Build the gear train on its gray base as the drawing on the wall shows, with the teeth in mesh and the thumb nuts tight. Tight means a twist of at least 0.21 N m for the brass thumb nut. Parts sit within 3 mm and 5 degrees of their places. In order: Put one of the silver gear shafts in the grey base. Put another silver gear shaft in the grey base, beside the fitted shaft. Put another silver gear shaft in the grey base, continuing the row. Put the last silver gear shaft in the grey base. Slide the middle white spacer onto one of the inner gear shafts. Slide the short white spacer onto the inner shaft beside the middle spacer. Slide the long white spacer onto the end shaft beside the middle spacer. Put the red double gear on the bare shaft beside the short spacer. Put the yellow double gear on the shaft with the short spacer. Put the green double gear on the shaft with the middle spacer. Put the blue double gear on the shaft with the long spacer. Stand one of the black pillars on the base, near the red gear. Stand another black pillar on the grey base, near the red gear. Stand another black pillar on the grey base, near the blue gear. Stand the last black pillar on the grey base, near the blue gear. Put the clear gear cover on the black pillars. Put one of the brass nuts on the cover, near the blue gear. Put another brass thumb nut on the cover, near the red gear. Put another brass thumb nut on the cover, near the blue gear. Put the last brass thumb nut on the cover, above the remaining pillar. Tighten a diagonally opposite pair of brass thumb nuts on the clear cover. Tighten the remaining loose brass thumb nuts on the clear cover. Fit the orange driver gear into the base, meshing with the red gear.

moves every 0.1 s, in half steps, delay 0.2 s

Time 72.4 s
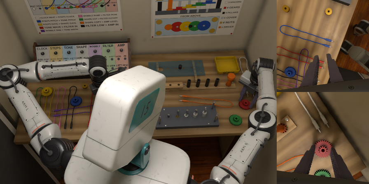C555 R614789429500600499573499432045e591712359 L454758408500600500546500411022e380691396

hold
R500500500501500499460
R500500500500500500460
R500500500501500501460
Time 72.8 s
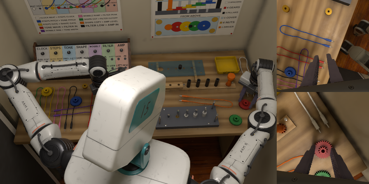C555 R614789429500600499573499432045e592711358 L454758408500600500546500411022e380691396

R499500501501500501466
hold
hold
hold
